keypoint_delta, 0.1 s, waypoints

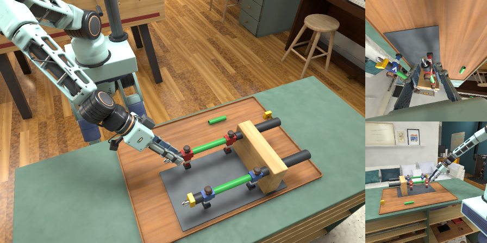R -39 659 444, 65 76 -1, -36 31 88, 40. Base. Camera 1592, -1 75 66, 100 2 0

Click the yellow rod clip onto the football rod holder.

R489488500501500502501499503 B500500500
